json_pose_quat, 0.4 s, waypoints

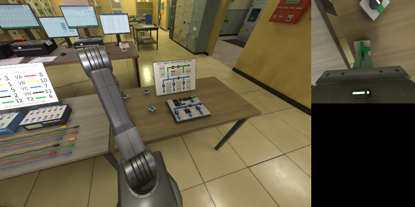R 630 90 838, -1 0 -100, -18 -98 0, 9. Base. Head -16 43. Camera -88 -22 1469, 70 -20 -69, -28 -96 0
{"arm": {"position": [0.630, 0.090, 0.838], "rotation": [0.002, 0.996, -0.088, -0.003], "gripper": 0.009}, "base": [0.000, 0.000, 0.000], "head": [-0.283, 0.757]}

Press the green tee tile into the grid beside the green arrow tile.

{"arm": {"position": [0.629, 0.077, 0.881], "rotation": [0.003, 0.994, -0.106, 0.001], "gripper": 0.000}}
